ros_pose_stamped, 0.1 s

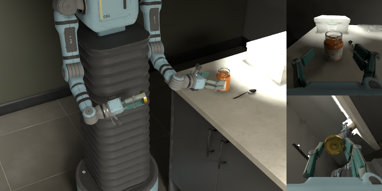R 394 -33 121, 17 97 17, -61 24 -75, 59. L 365 386 72, -2 97 -24, 100 2 3, 108. Camera 1754 -743 1186, -73 39 -57, 47 88 -1
right_pose: {position: {x: 0.3937, y: -0.0330, z: 0.1210}, orientation: {x: -0.583, y: 0.273, z: 0.198, w: 0.739}}
right_gripper: {position: 0.0592}
left_pose: {position: {x: 0.3651, y: 0.3863, z: 0.0716}, orientation: {x: -0.545, y: -0.570, z: -0.437, w: 0.432}}
left_gripper: {position: 0.1084}

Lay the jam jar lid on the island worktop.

right_pose: {position: {x: 0.3940, y: -0.0329, z: 0.1209}, orientation: {x: -0.583, y: 0.273, z: 0.197, w: 0.739}}
right_gripper: {position: 0.0500}
left_pose: {position: {x: 0.3789, y: 0.3497, z: 0.0615}, orientation: {x: -0.545, y: -0.669, z: -0.355, w: 0.359}}
left_gripper: {position: 0.1059}
